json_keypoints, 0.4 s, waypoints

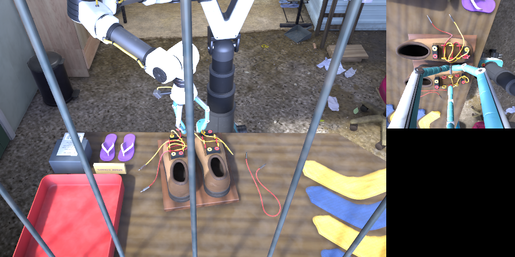R 488 -235 987, 1 -1 -100, -88 48 -1, 39, tips 0 -8 200, 8 5 199, -52 30 200. Base. Camera 1298 -304 1835, -69 8 -72, 14 99 -2
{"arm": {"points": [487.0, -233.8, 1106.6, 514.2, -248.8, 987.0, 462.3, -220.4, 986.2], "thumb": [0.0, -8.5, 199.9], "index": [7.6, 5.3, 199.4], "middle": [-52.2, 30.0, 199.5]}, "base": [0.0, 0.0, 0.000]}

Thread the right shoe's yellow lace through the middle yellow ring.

{"arm": {"points": [485.5, -271.7, 1174.5, 506.6, -298.1, 1057.2, 467.1, -278.5, 1054.0], "thumb": [0.0, -4.6, 198.8], "index": [2.9, -1.5, 196.7], "middle": [-52.6, 30.3, 199.4]}, "base": [-0.1, -0.1, 0.000]}
